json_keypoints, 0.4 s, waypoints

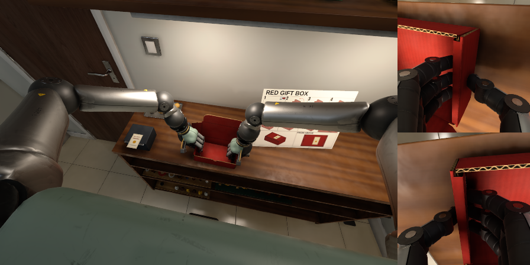R 486 -105 34, 6 0 -100, 3 100 0, 3, tips 0 -11 142, 23 11 144, 0 10 145, -23 10 145. L 488 97 49, 4 -35 -93, 3 94 -35, 11, tips 0 11 143, 23 -18 146, 0 -17 147, -23 -17 147. Base. Head 11 55. Camera 125 15 707, 56 11 -82, 19 -98 0
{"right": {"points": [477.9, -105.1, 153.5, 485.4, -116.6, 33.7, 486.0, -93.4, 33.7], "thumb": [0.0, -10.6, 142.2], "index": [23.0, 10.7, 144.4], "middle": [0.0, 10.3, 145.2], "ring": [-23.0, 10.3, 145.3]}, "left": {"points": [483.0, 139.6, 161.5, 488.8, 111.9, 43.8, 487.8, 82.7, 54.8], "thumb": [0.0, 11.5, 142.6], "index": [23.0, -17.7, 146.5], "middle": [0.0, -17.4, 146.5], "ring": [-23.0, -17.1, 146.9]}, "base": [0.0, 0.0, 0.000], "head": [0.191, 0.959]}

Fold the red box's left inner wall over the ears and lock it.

{"right": {"points": [476.2, -106.8, 146.3, 483.1, -117.4, 26.6, 483.5, -97.4, 26.5], "thumb": [0.0, 12.3, 129.3], "index": [23.0, 1.6, 141.2], "middle": [0.0, -2.6, 140.2], "ring": [-23.0, -3.7, 139.8]}, "left": {"points": [483.5, 142.4, 163.5, 488.5, 107.6, 48.3, 487.9, 88.1, 56.0], "thumb": [0.0, -11.4, 129.7], "index": [23.0, -2.8, 140.5], "middle": [0.0, -1.5, 139.6], "ring": [-23.0, 0.8, 139.0]}, "base": [0.0, 0.1, 0.000], "head": [0.189, 0.957]}
